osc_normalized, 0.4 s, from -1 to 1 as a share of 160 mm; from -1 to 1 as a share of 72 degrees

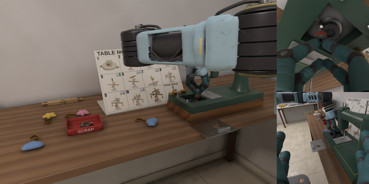R 369 -337 265, 19 98 -7, 98 -20 -9, 112, tips 19 -66 131, 19 66 131, -19 66 131, -19 -66 131. L 520 20 111, 22 -26 -94, 74 67 -1, 2, tips 18 6 131, 19 -12 132, -19 -5 131, -19 7 131. Camera -162 516 370, 90 -31 -31, -33 -94 -2

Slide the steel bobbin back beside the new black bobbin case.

[0.000, 0.000, 0.000, 0.000, 0.000, 0.000, -1.00, 0.000, 0.000, 0.000, 0.000, 0.000, 0.000, 0.000, 0.000, 0.000, 0.000, 0.000, 0.000, 0.038, 0.007, -0.056, 0.006, -0.001, 0.000, 1.00, 0.000, -0.017, -0.010, 0.000, 0.021, -0.013, 0.000, 0.024, -0.013, 0.000, -0.019, -0.012]
